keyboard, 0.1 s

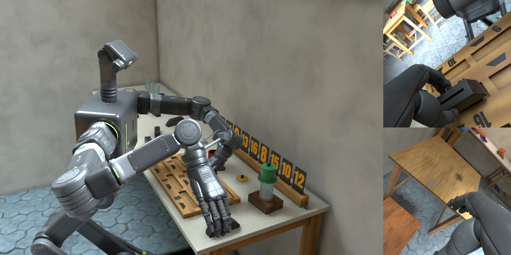R 52 560 719, 1 100 1, 50 0 -86, 96, tips 15 -12 123, 21 106 124, 4 106 125, -13 107 122, -28 104 102. L 55 785 1207, 0 100 0, 91 0 42, 27, tips 15 -24 124, 24 -66 125, 7 -66 126, -10 -42 56, -22 -42 51. Base. Camera 850, 0 40 92, 100 1 0

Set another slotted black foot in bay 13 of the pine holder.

L> a1 f2 w1 e1 x15
